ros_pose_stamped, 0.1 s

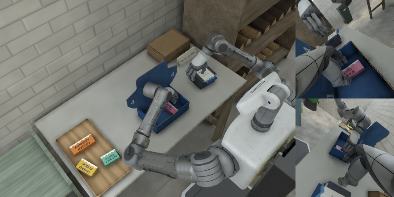R 539 -250 952, 0 0 -100, 16 99 0, 60, tips 12 13 134, 24 89 135, 6 89 135, -12 90 131. L 557 -41 854, 0 0 -100, 4 100 0, 49, tips 13 -18 134, 25 -84 135, 7 -84 135, -12 -84 131. Base. Camera -86 624 2173, 46 -37 -81, -67 -74 -4
right_pose: {position: {x: 0.5394, y: -0.2496, z: 0.9515}, orientation: {x: -0.078, y: -0.997, z: 0.001, w: 0.002}}
right_gripper: {position: 0.0596}
right_thumb: {thumb_x: 0.0124, thumb_y: 0.0130, thumb_z: 0.1338}
right_index: {index_x: 0.0245, index_y: 0.0889, index_z: 0.1352}
right_middle: {middle_x: 0.0064, middle_y: 0.0887, middle_z: 0.1352}
right_ring: {ring_x: -0.0118, ring_y: 0.0898, ring_z: 0.1310}
left_pose: {position: {x: 0.5569, y: -0.0413, z: 0.8542}, orientation: {x: 0.018, y: 1.000, z: 0.000, w: 0.000}}
left_gripper: {position: 0.0493}
left_thumb: {thumb_x: 0.0133, thumb_y: -0.0181, thumb_z: 0.1340}
left_index: {index_x: 0.0251, index_y: -0.0835, index_z: 0.1352}
left_middle: {middle_x: 0.0066, middle_y: -0.0838, middle_z: 0.1351}
left_ring: {ring_x: -0.0115, ring_y: -0.0838, ring_z: 0.1311}
base: {forward: 0.0000, left: 0.0000, turn_left: 0.000}

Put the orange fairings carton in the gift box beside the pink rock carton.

right_pose: {position: {x: 0.5394, y: -0.2497, z: 0.9518}, orientation: {x: -0.078, y: -0.997, z: 0.002, w: 0.001}}
right_thumb: {thumb_x: 0.0129, thumb_y: 0.0132, thumb_z: 0.1347}
right_index: {index_x: 0.0244, index_y: 0.0883, index_z: 0.1359}
right_middle: {middle_x: 0.0064, middle_y: 0.0888, middle_z: 0.1353}
right_ring: {ring_x: -0.0118, ring_y: 0.0896, ring_z: 0.1310}
left_pose: {position: {x: 0.5568, y: -0.0234, z: 0.8973}, orientation: {x: 0.001, y: 1.000, z: 0.001, w: 0.000}}
left_gripper: {position: 0.0520}
left_thumb: {thumb_x: 0.0132, thumb_y: -0.0161, thumb_z: 0.1340}
left_index: {index_x: 0.0251, index_y: -0.0855, index_z: 0.1352}
left_middle: {middle_x: 0.0066, middle_y: -0.0858, middle_z: 0.1351}
left_ring: {ring_x: -0.0115, ring_y: -0.0858, ring_z: 0.1311}
